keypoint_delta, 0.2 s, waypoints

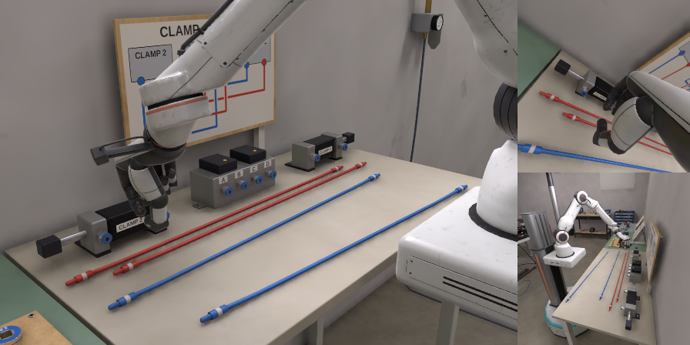R -201 387 809, 3 99 13, -57 -9 82, 10, tips 24 44 155, 25 89 157, 9 61 106, -14 57 94, -30 56 84. Base. Camera 473, 0 34 94, 100 1 0

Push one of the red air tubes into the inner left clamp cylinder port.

R501514494485502501474498503t500500500i500500500m500500501r500501500l500500500 B500500500
